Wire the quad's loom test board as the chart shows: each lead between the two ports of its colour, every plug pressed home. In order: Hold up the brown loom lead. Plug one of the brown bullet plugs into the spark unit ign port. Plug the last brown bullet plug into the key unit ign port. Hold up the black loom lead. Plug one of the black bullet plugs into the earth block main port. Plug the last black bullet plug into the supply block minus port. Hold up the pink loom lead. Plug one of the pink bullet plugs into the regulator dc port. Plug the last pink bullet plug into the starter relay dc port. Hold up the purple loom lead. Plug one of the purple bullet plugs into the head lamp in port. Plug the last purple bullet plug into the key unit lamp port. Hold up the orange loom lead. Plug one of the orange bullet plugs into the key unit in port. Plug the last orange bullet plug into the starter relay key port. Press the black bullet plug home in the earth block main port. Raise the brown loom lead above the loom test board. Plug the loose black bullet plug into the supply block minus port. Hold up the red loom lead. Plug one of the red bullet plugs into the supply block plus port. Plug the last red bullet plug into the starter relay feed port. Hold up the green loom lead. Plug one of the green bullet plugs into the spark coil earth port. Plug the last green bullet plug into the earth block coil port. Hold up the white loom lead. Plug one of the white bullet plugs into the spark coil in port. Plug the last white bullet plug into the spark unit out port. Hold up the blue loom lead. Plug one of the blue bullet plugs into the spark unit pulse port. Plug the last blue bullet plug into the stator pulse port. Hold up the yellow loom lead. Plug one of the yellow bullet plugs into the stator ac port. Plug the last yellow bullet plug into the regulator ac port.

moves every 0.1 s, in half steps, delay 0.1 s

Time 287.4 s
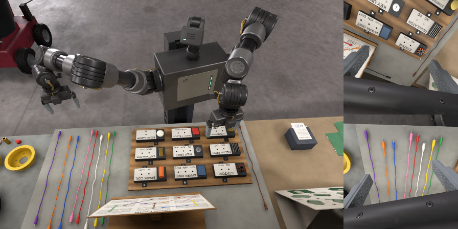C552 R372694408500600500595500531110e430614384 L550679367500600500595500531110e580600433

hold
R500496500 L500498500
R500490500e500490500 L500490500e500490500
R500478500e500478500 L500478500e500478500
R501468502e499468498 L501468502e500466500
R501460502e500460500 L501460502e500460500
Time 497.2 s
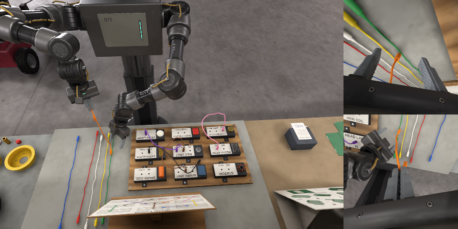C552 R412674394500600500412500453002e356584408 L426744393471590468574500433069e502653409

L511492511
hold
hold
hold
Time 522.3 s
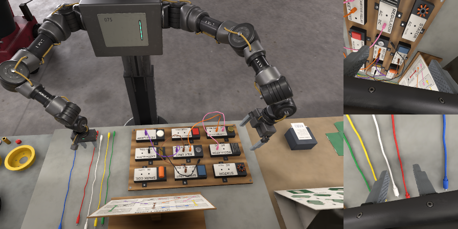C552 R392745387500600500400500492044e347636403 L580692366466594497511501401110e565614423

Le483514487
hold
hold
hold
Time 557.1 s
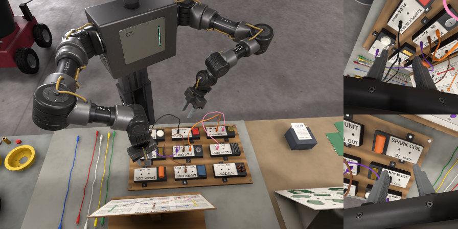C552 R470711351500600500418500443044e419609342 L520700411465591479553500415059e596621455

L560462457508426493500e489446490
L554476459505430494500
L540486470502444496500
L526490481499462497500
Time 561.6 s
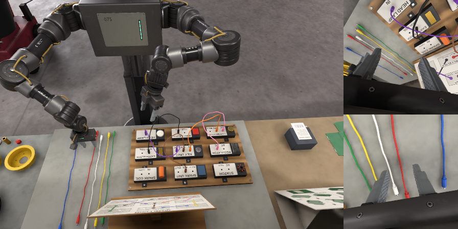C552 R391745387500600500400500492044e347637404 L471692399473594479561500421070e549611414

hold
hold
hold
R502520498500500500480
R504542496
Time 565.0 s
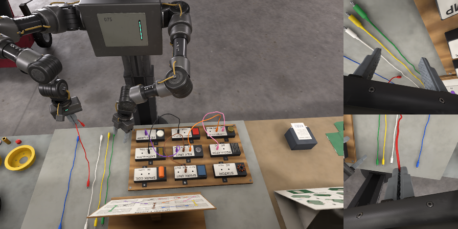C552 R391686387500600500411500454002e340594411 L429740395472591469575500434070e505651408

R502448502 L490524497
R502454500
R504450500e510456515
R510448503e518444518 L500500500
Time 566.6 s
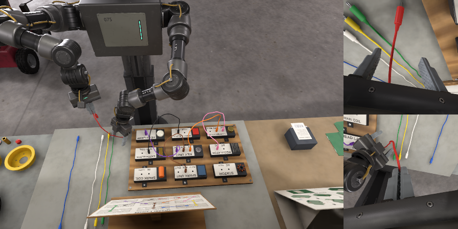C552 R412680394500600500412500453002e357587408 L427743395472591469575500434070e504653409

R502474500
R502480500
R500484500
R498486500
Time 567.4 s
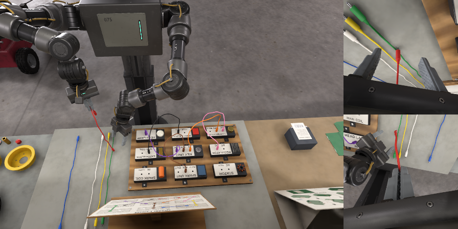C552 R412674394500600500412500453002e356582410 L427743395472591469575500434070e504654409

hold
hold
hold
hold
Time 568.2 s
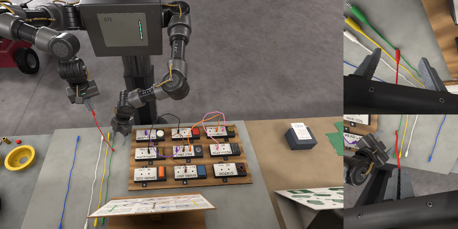C552 R412674394500600500412500453002e357582410 L427743395472591469575500434070e504654409

hold
hold
hold
L491520491504500496474
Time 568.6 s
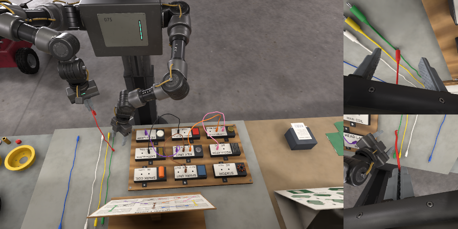C552 R412674394500600500412500453002e357582410 L427743395472591469575500434070e504654409

L480538480509500491500
L471544473513502489500
L469538469511502489500
L469528469505500493500
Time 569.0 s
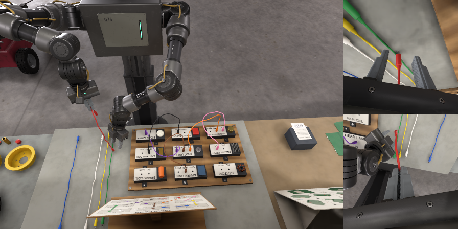C552 R412674394500600500412500453002e357582410 L422751389478595476574500433044e493657411

L473518472502500498460
L486508483500500500460
L497502494500500500470
hold
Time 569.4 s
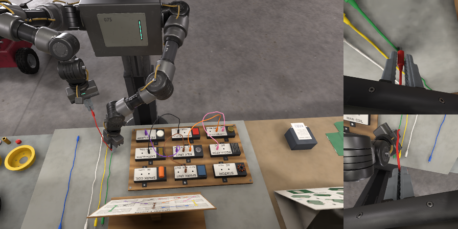C552 R412674394500600500412500453002e357582410 L419754386479595477574500433011e487658413

L500500500
hold
L502496500
L510480501
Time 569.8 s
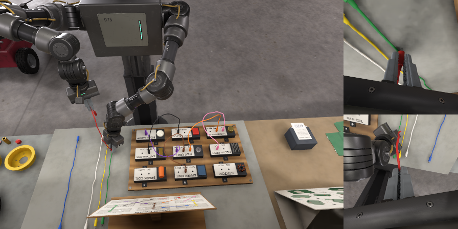C552 R412674394500600500412500453002e357582410 L419754386479595477574500433010e487658413

L524460502e528466481
L543430504
L557406505
L565388506
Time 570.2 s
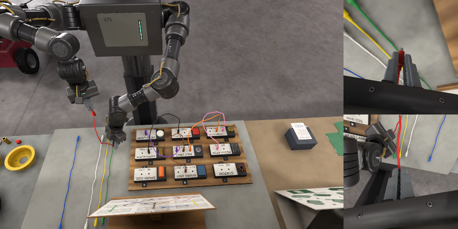C552 R412674394500600500412500453002e357582410 L426741386479595476574500433010e497649408

L571380507e578414476
L571378507e579406482
R502500500500502500500 L573378507
R520502500502512496500 L577384509500502500500
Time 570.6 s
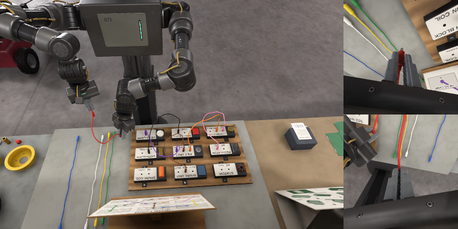C552 R412674394500600500412500453002e357582410 L441716388479595476574500433010e513631404

R544506498503526492500 L588394512500504502500
R576512497507546485500 L606416516498510504500
R604518492510562479500 L623442522497516506500e645464540
R622520492514572477500 L631468529495522509500e665490560
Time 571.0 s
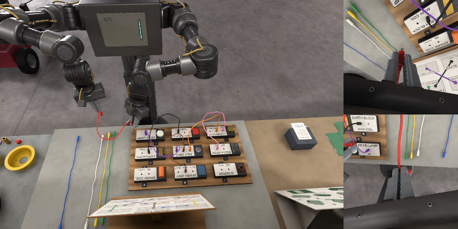C552 R426677393510599503402511481002e362588406 L461698391475594476570500428010e538619409

R630520491518576476500 L634486537493524511500e671510582
R630520493522578476500 L631498548493524513500e671520604
R628520494526576475500 L626500556493524513500
R628518492530576477500 L619496567493524511500
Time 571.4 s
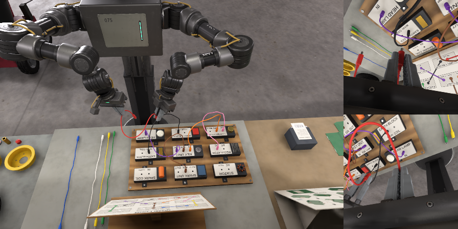C552 R452681391529595508410524536002e373601401 L488696400463590476557501418010e572622429

R628520492534574479500 L614502575493524509500
R630518492538574478500 L608516576495522509500
R628518492540572478500e562570496 L600540575495520509500
R620518492540566482500e564566500 L572578555497514508500
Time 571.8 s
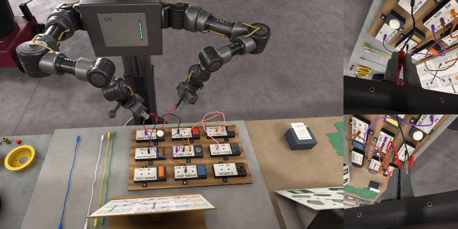C552 R479685390548587512445518582002e386616398 L511700415454586478543500410010e595628461

R606516492539556484500 L539610534496508504500
R580512492531542487500 L517626510
R549510491521528492500 L503624494
R524502494510514495500 L499602470
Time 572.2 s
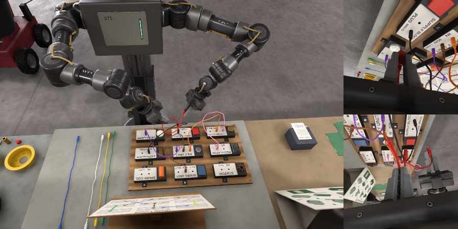C552 R496687388559580515474501597002e397626400 L516724419451585479540500408010e596638467

R508500499504506498500 L500582458
L502560458
L501540466e483518468
L500520480
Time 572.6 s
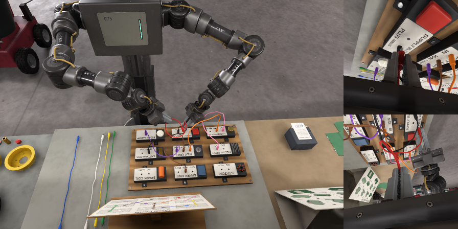C552 R497687388560579514477500597002e398627400 L517737412451585479540500408010e591645460

hold
hold
hold
L498500500
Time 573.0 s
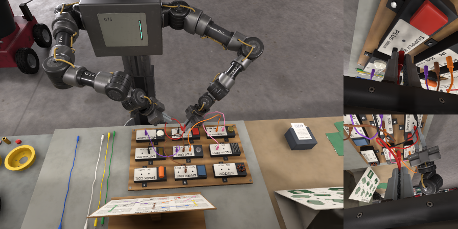C552 R497687388560579514477500597002e397627400 L517738410452585479540500408010e591645459

hold
hold
hold
hold
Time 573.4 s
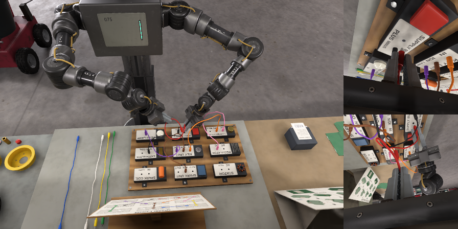C552 R497687388560579514477500597002e397627400 L517738410452585479540500408010e591645458

hold
L502508500498500504500
L506516499497500508500
L506522501
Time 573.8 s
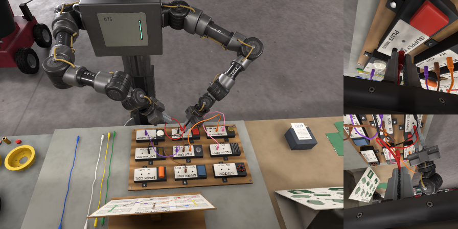C552 R497687388560579514477500597002e397627400 L517740410449583478540500408010e591646459

L504522502498500504500
L500520500
L500520500
L500522500
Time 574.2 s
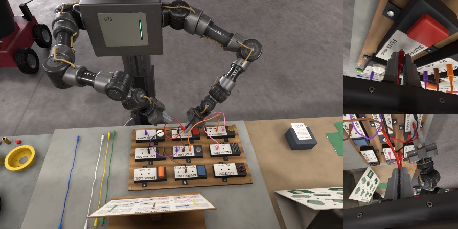C552 R497687389560579514477500597002e397627400 L518743410447582477540500408010e591648460

L500524500
L500522498
hold
hold
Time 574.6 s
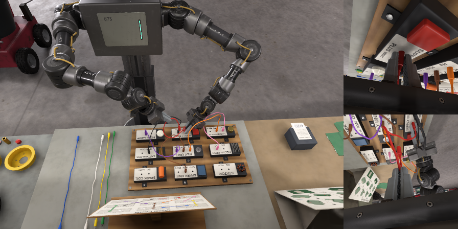C552 R497687389560579514477500597002e397627400 L518745410447582477540500408010e590649460

hold
L500504500
L500496500
L500494500
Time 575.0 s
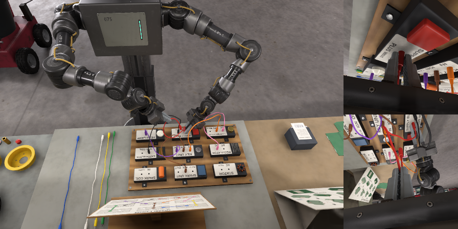C552 R497687388560579514477500597002e397627400 L518745410448582477540500408010e591649460

hold
hold
hold
hold
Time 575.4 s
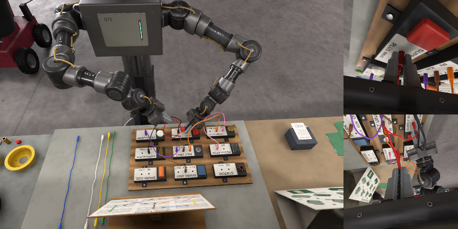C552 R497687388560579514477500597002e397627400 L518745410448582478540500408010e590649460

hold
hold
hold
hold
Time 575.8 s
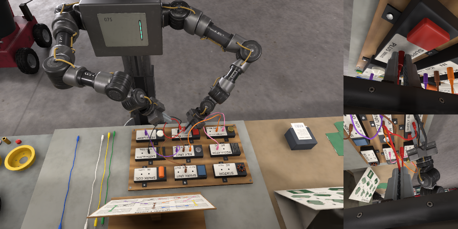C552 R497687388560579514477500597002e397627400 L518745410448582478540500408010e590649460

hold
hold
hold
hold
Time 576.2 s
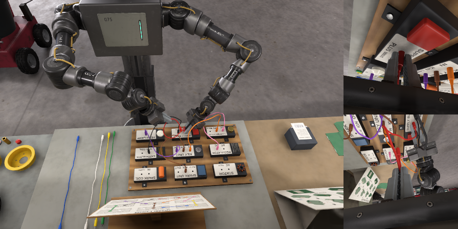C552 R497687388560579514477500597002e397627400 L518745410448582478540500408010e590649460

hold
hold
hold
hold
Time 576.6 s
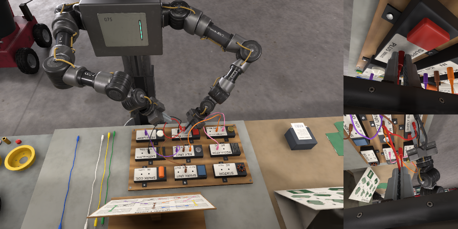C552 R497687388560579514477500597002e397627400 L518745410448582478540500408010e590649460

hold
hold
hold
hold
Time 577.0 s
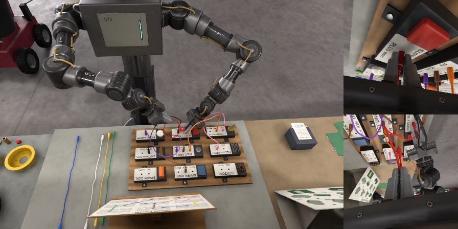C552 R497687388560579514477500597002e397627400 L518745410448582478540501408010e590649460

hold
hold
hold
hold
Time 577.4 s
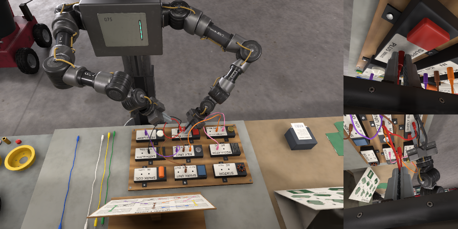C552 R497687388560579514477500597002e397627400 L518745410448582478540501408010e590649460

hold
hold
hold
hold
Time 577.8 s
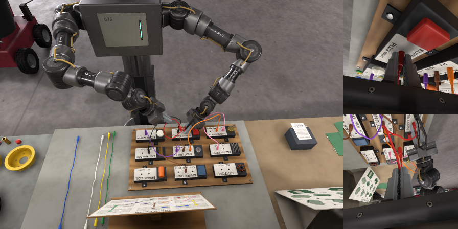C552 R497687388560579514477500597002e397627400 L518745410448582478540501408010e590649460

hold
hold
hold
hold
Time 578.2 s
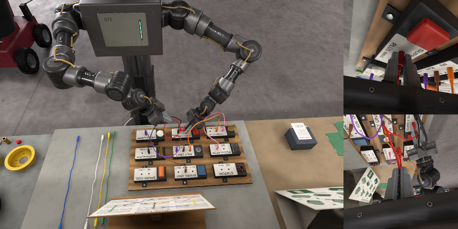C552 R497687388560579514477500597002e397627400 L518745410448582478540501408010e590649460

hold
hold
hold
hold
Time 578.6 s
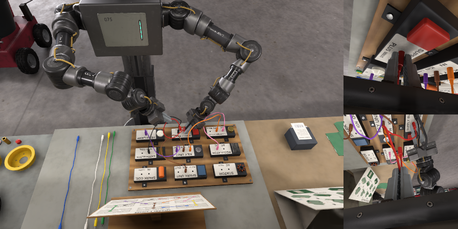C552 R497687388560579514477500597002e397627400 L518745410448582478540501408010e590649460

hold
hold
hold
hold
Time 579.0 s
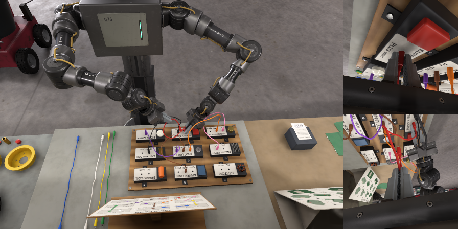C552 R497687388560579514477500597002e397627400 L518745410448582478540501408010e590649460

L500498500500500500513
L500500500
hold
L502500504
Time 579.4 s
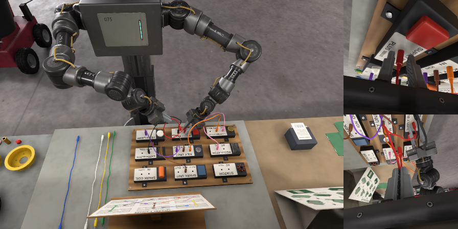C552 R497687388560579514477500597002e397627400 L517744410448582478540500408023e590649459

L513482507
R502498502 L525460510
R507490509501500494500 L533432509
R516480519503500488500 L537410505500500500540
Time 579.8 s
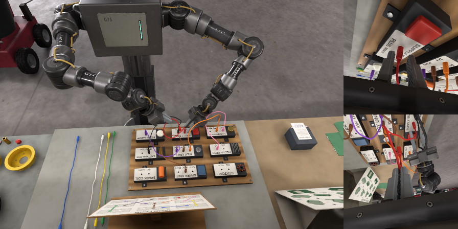C552 R498687389561578515477500597002e397628400 L522737411448582478540500408023e594644464

R520470524502500484500 L535386493500500500540
R525464528504500480500 L531370483500502500540
R529462529506500479500 L528358475502502496531e514434519
R527464528506500479500 L524362476505500489500
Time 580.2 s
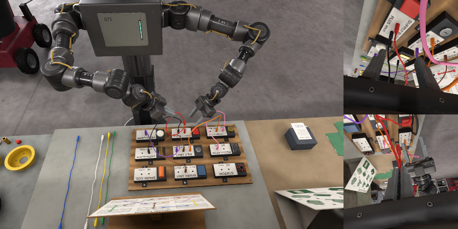C552 R503680394570569517477500597002e394631399 L529712409449583478539500408068e598631471

R522470522504500482500 L512384481512500477500
R515480515503500488500 L501416488517500464500
R509488507501500492500 L495446488517500464500
L495470492512500475500
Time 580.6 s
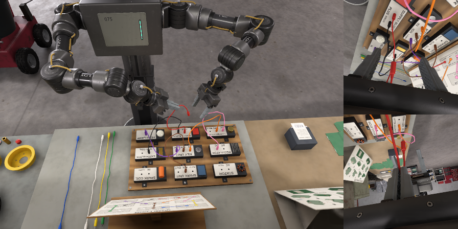C552 R507675398577562518477500597002e393634400 L530693406466593485540500408070e595622461

L498488498507500487500
hold
R502498504
hold
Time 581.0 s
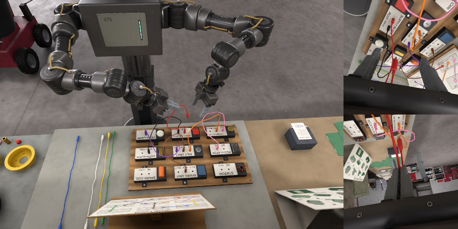C552 R507675398577561518477500597002e393635400 L530691406471595488540500408070e593620457

hold
hold
hold
R498500500 L496498498
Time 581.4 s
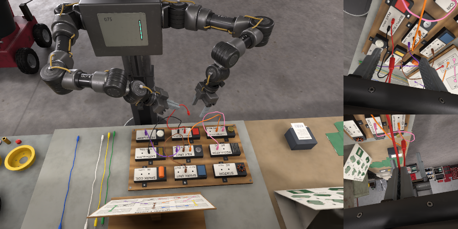C552 R507675398577561518477500597002e393635399 L530691405471595488540500408070e593620457

hold
hold
hold
hold
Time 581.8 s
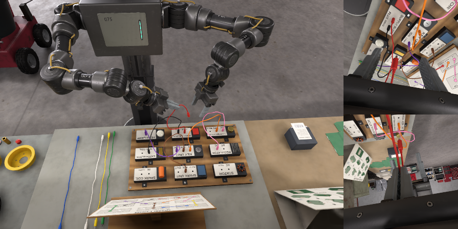C552 R507675398577561518477500597002e392635399 L530691405471595488540500408070e592620456

hold
hold
hold
hold
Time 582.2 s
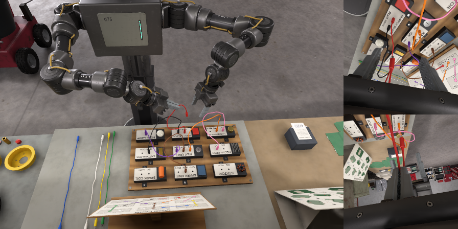C552 R507675398577561518477500597002e392635399 L530691405471595488540500408070e592620456

hold
hold
hold
hold
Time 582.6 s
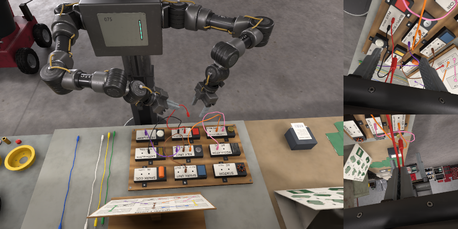C552 R507675398577561518477500597002e392635399 L530691405471595488540500408070e592620456

hold
L500500500
hold
hold
